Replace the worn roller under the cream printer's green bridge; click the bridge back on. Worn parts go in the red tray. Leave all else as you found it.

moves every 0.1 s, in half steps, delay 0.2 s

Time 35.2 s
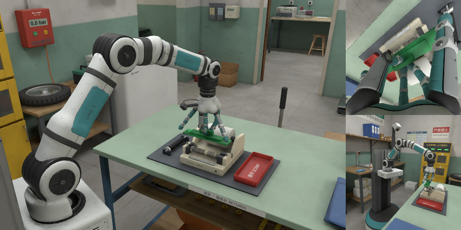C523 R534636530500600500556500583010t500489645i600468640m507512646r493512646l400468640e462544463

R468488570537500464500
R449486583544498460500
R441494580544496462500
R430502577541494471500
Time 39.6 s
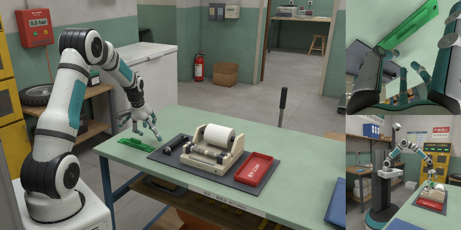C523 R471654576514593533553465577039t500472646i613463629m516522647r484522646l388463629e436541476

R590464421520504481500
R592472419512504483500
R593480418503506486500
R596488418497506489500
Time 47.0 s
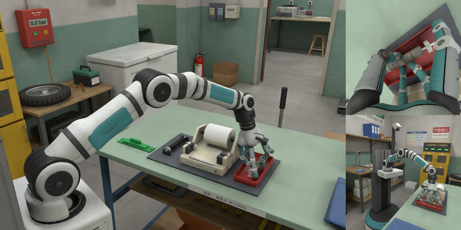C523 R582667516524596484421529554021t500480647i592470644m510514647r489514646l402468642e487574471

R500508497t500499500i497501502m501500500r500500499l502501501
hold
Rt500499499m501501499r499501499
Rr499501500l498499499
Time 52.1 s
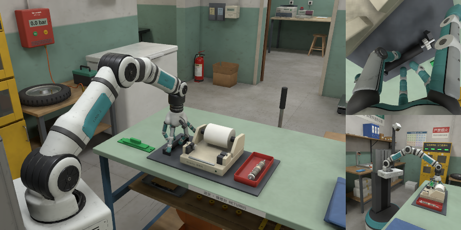C523 R504667570497600502418496557031t500477646i609465633m514519646r486520646l389464631e458562488

Rt500505500m496495500r503496500
Rt500505500m496495500r503496500
R499498499t500499500m500500499r503496500
Rt500503498m498497498r501499499
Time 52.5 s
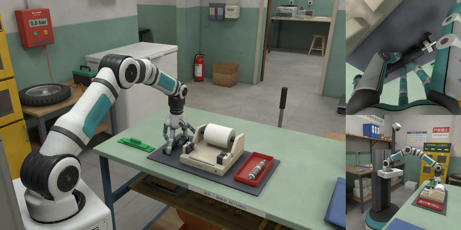C523 R504669569497600502418496557023t500481647i611464631m511516648r488517647l387464629e459563488

Rt500506497i500500499m497495497r501498498l503501503
Ri498500501l505501504
Rt500505498i498501502l506502505
Ri499500501m498496498l506502505
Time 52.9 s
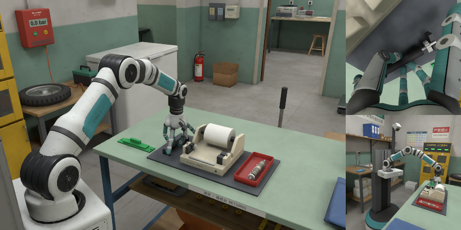C523 R504669569497600502418496557022t500481647i608465633m510515647r489516646l389464631e459563488

hold
Rl505501504
R497498497
hold
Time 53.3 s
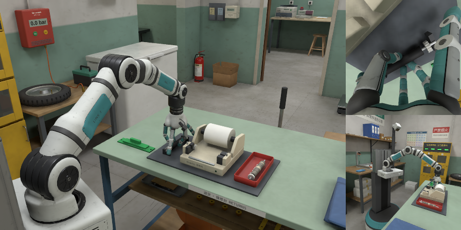C523 R504669569497600502418496557022t500481647i607465634m510515647r489516646l395466636e459563488

hold
Ri499500501m499496499
hold
R499496499
R499492499
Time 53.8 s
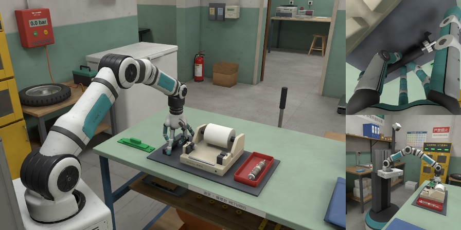C523 R504669569497600502418496557022t500481647i607465634m510515647r489516646l398466638e459563488

R499486499
R500474497m499496498r500498500
R501462499503502497500r501499500
R513448502519514488500m498498499
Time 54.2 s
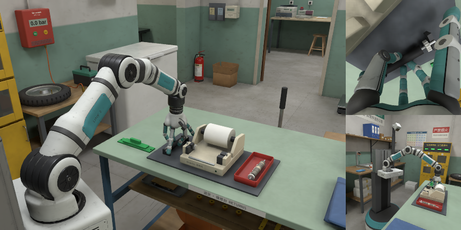C523 R504668569497600502418496557021t500481647i606465635m510514647r489515646l398466638e458562488

R525438503537526478500
R525446498537526481500t500499502i506498494m499500501r500500501l489497491
R513472496519514490500t500502502m498498501r502497501
Rm498497501
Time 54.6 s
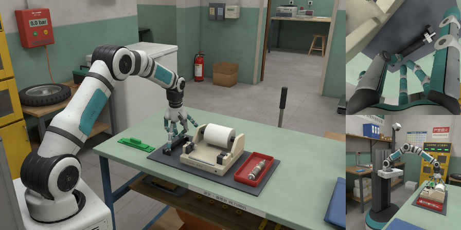C523 R507657571507599516424495564014t500486645i606465635m509511646r490514646l398466638e455552481

Rt500505500m497496500r503496500
Rt500506500m496496500r503495500
Rt500506500m496495502r503495500
Rt500506500m496495502r504495500
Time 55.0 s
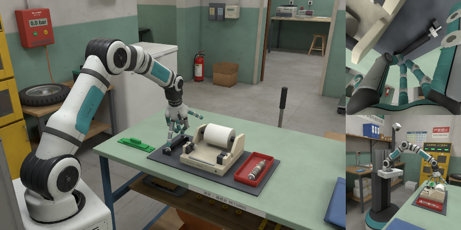C523 R509654571512597523428493568009t500488647i612463629m507509647r492512647l388464630e453549478

R497498497500498500500t500497499m499499500r501500499
R492502497499490499500t500492499m505508498r499504498
R487506496493484498500t500489499m506510496r496507498
R483510494484482504500t500488500m507512497r495509499
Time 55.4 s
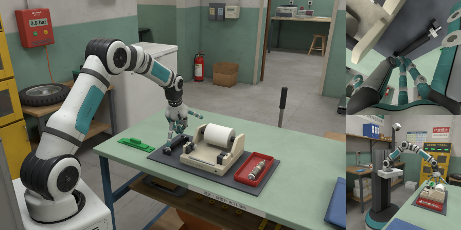C523 R508654571512597523427493568001t500493647i612463629m506506651r493508648l387463629e453549478

R483516494476484512500t500491500r495508500
R487522496473488518500
R490526496476492518500r498503501
R496530496
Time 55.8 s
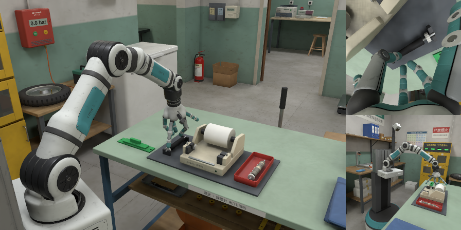C523 R505657570506599513419497559024t500480646i612463629m512516646r489516646l387463629e454552481

R499532496497500503500t500502500m499499500r501499500
R499530496t500502499i499501501l501500501
R500528497t500500501i501500500m500501500r500499500l500499500
R500518497t500502500m499498500r501498500l500499500
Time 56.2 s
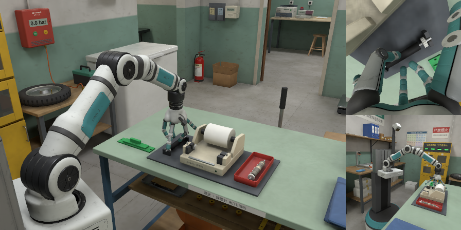C523 R504665569497600502418497557028t500478646i612463629m513517646r487518646l387463629e458561487

R500510497t500504500m498497500r502496500l500500499
Rt500505500r503496500
Rt500499500m497496500r503496500
Rt500502499i498501502m499498499r501498499l499500499
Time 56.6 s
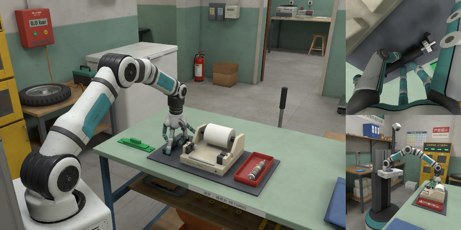C523 R504669569497600502418497557023t500481647i613463629m511516647r488516647l388463630e458562488

Rt500503497i496501504l500501500
Rt500504498i495502505l501500501
Ri495502504l501500501
hold
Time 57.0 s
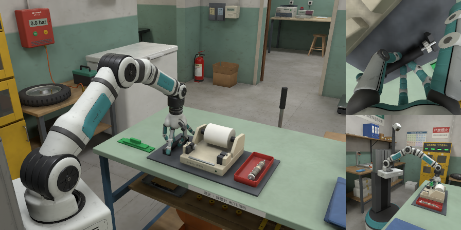C523 R504669569498600502418497557022t500481646i611464631m511515647r489515647l392465634e458562488

hold
R499494499i496501503l501500500
R499490499i495501504
R500482497
